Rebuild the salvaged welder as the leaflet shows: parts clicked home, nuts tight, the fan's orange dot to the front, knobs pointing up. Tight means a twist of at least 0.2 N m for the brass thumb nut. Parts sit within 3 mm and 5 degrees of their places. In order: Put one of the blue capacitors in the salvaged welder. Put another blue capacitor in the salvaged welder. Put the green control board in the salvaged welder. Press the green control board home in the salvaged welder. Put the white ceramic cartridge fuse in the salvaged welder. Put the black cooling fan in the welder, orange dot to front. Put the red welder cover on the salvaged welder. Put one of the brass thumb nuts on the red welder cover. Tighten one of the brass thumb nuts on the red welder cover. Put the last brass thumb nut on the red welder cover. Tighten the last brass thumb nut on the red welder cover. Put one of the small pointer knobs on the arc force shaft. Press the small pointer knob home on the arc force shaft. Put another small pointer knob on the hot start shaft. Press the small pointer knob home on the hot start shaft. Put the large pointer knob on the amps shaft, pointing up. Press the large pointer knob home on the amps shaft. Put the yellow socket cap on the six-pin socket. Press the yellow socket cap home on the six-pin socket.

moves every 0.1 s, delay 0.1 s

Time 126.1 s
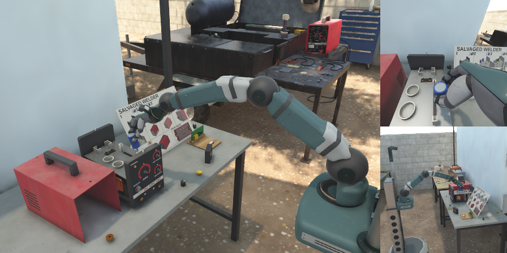C526 R435643515449581472458505590028t515525624i521567625m504568625e554579467

R460503482499500513500
R467505485499500511500
R475507488499500509500
R484510493500500506500
R491512496500500503500
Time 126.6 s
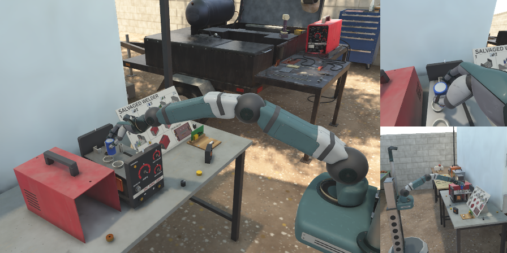C526 R416645506434569471457497590028t515525624i521567625m504568625e545592465

hold
R500502499
R501500500
hold
Rt502534487i500479492m501486494
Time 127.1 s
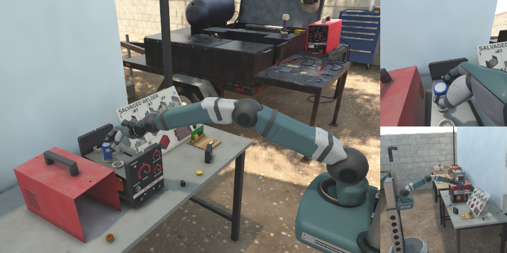C526 R413648505432567470457496590028t515525624i521567625m504568625e544595465

R499501501t505548475i499468486m501480492
R498503501499501499500t506551472i499467484m501479491
R498506501498501499500t506552471i498466484m501478490
R499506500
R500505500
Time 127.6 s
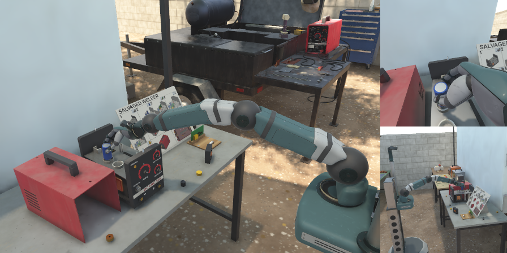C526 R413650505432567470458498591027t514526624i521566625m503568625e543597465

R500505500
R500506501
R500508501
R500511501500500499500
R500512501
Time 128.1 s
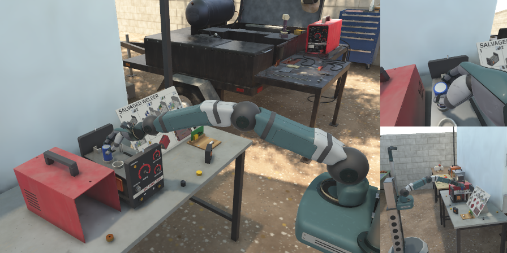C526 R413651505432567470458498591026t514525624i521566625m504567625e543598465

R499512501
R500513501
R500515501
R500516501
R499518500
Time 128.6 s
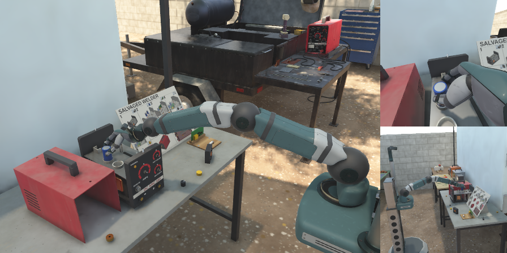C526 R413652505431566470458497591026t516525624i521566625m504567625e542599466

R499516500t506552470m501480492
R499519500
R499521501
R499521501
R497503501500500499500
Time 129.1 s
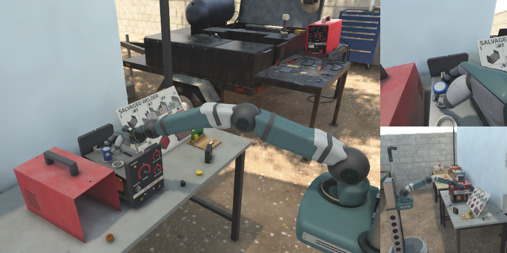C526 R413654505431566470458496590026t518526624i521566625m504567625e542600466

R498503500499500498500
hold
hold
hold
hold
R499501500500500500500
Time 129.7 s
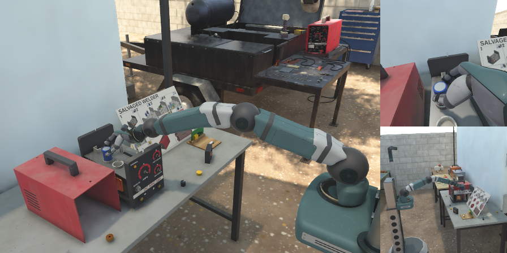C526 R413653505432567470457497590026t517526624i521566625m503567625e542599466

hold
hold
hold
R500500500
hold
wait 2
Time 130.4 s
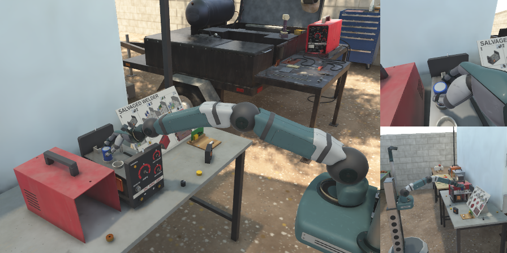C526 R413653505432567470457497590026t517526624i521567625m503567625e543598466

hold
R500501500t503532488i499480493m501488496
R500503500499500499500t500503500i500498500m500499500
R500504500t500498500i500502500m500502500
R500505500t500497500i500504500m500504500
Rt499491499i500509500m500509500
Rt498487499i500514500m500514500
Rt498491500i500508500m501508500
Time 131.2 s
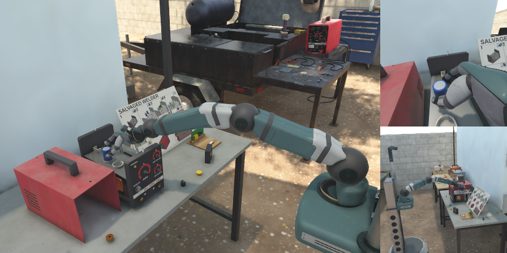C526 R413655505432567470458498591036t517521625i521572626m503572625e542599466

Rt499498500i500503500m501502500
hold
Ri500499500
hold
Rt499501500
hold
R501499500
R504496502500500500500
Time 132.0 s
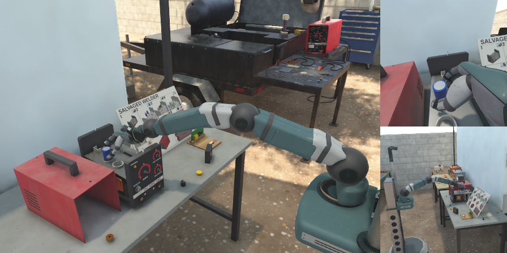C526 R413654505432567470458498591050t515514624i521579626m504579625e542599466

R510491504500501500500
R519485507501501499500t500498500i500502500m500503500
R530479509503500497500
R540478510506498494500
R548480510510495490500
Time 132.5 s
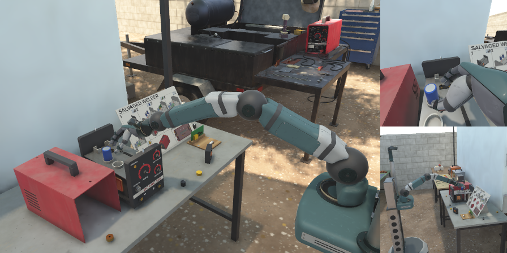C526 R420649508433569472458497591052t515514624i521581626m504581625e547588466

R552483509512493488500
R554484509512493487500
R554484508512492486500
R554484509512492486500
R555484509511492486500
